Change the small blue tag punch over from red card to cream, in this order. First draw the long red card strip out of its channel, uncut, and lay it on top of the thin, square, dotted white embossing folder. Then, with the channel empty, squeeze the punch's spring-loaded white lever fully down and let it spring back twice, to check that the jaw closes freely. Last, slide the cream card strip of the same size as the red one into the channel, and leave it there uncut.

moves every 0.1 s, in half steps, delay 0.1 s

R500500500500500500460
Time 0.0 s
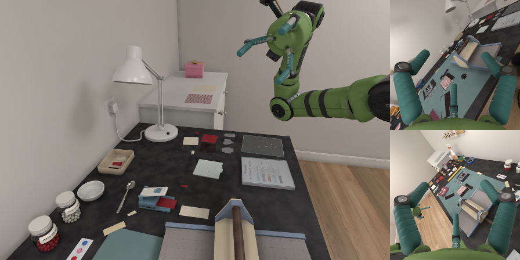C529 R535517362439529426423500564102e578567423 L579572262437507577577517562102e666608246

R491516503505504493460
R478542507512512486460
R459576513520518477465
R445604516524522475500
R436620519524522473500
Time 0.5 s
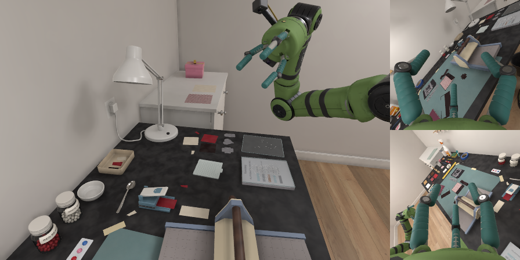C529 R530527364437541435429501570062e580568424 L579572262437507577577517562102e666608246

R432628521524522473500
R434632523525522471500e530510509
R434634523526522472500e525498512
R437634522526524472500
R438634520525524474500
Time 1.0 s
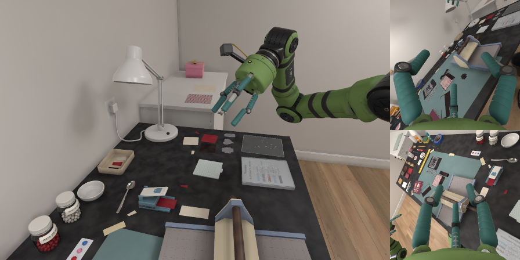C529 R516554368439564454441501580052e586570425 L579572263437507577577517562102e666608246

R440634520525524474500
R440634520525522474500
R443634519525522474500
R446636519525522474500
R449638518525524471500e451440501
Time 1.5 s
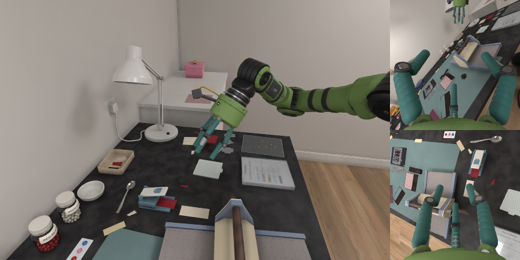C529 R504582372448582476454497589052e583564427 L579572263437507577577517562102e666608246

R452638518525524471500e437428493
R458630515522522474500e429414488
R467616514522518479500
R472604512518516481500
R477596513517516482500e404360442
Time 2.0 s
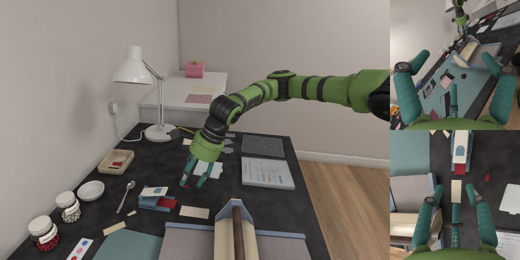C529 R496609374462593497466489593052e568546424 L579572263437507577577517562102e666608246

R479592513515514486500e403368419
R486576507511510488500
R490556500
R494530498502504497500
R498514499
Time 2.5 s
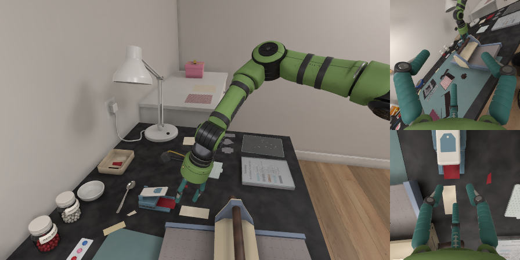C529 R493623376470595506471485595052e554529412 L579572262437507577577517562102e666608246

hold
hold
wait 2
R499498504
R497494512502502501500
R495488525503504502500
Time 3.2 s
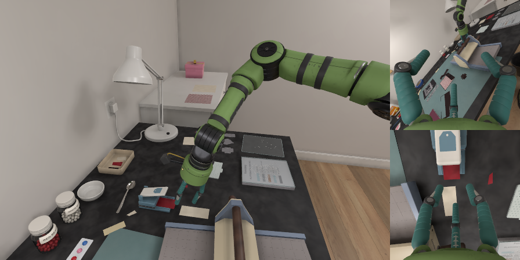C529 R493624376470595507472484595052e553529410 L579572262437507577577517562102e666608246

R491484538504506505500
R493480549504506505500
R494482554504508505500
R498484557505508503500e537530538
R501490552505508503500
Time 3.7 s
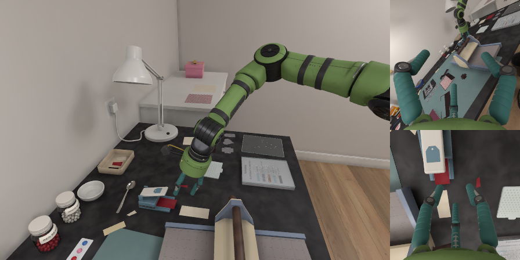C529 R491621385467594510477481595052e559533417 L579572262437507577577517562102e666608246

R503496541503508502500
R508504527e534558525
R509512511501504498500e529570517 Le497504498
R509518494499500497500e523584509
R506520473498498496500e514584497
